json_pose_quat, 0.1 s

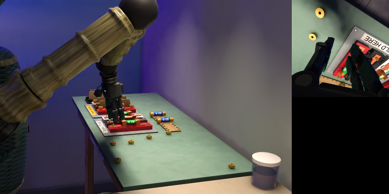R 583 117 102, 19 1 -98, -6 100 0, 38. Base. Camera -19 -1398 621, 42 87 -26, 90 -43 3
{"arm": {"position": [0.583, 0.117, 0.102], "rotation": [0.097, -0.029, 0.995, 0.002], "gripper": 0.038}, "base": [0.000, 0.000, 0.000]}

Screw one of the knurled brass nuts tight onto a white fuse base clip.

{"arm": {"position": [0.556, 0.071, 0.085], "rotation": [0.041, -0.049, 0.998, -0.001]}}
